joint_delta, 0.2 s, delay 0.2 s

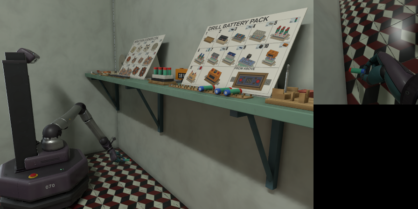R joints -46 75 -24 86 -42 29 -140, 600 108 69, 80 -6 -60, -40 -80 -45, 6, tips 16 31 124, 16 59 125, 6 45 63, -10 43 56, -22 42 51. Torso joints 28. Base. Camera -72 -1550 907, 51 84 -19, 85 -52 0

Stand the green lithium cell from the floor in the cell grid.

R501370504660594341630494t501516495i502485495m501500499r500500500l500500500 B500500500
